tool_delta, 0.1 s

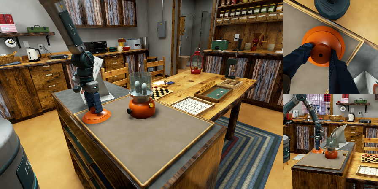R -273 339 677, 0 100 0, -77 0 64, 51. Camera 388, -2 37 93, 100 5 0

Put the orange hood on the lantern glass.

R499500482500500500494
